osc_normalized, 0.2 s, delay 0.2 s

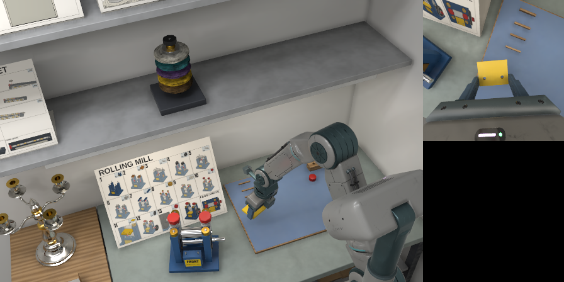R 535 133 92, 19 9 -98, 42 -91 0, 65. Base. Camera -442 553 1417, 71 -20 -68, -33 -94 -6

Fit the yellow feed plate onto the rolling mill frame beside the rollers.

[-0.080, 0.221, 0.227, -0.001, -0.008, -0.099, 0.00, 0.000, 0.000, 0.000]
